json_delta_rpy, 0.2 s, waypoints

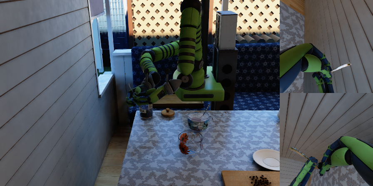R 372 642 171, -13 98 -15, 96 9 -26, 17, tips 15 22 147, 23 55 144, 6 53 144. L 372 653 214, 90 -40 -18, -30 -85 44, 0, tips 14 -32 146, 22 -46 144, 6 -46 144. Camera 201 1884 724, 11 -92 -37, -99 -10 -5

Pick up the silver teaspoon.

{"right": {"position": {"x": 0.2, "y": 0.0, "z": -0.1}, "grip": 0.12, "thumb": {"thumb_x": 0.0, "thumb_y": -1.2, "thumb_z": 0.0}, "index": {"index_x": 0.0, "index_y": -5.0, "index_z": 0.0}, "middle": {"middle_x": 0.0, "middle_y": -5.9, "middle_z": 0.0}}, "left": {"position": {"x": -0.2, "y": 0.0, "z": 0.0}, "thumb": {"thumb_x": 1.0, "thumb_y": -14.0, "thumb_z": -1.0}, "index": {"index_x": -1.3, "index_y": 7.4, "index_z": -3.3}, "middle": {"middle_x": 0.2, "middle_y": 5.7, "middle_z": -2.8}}}
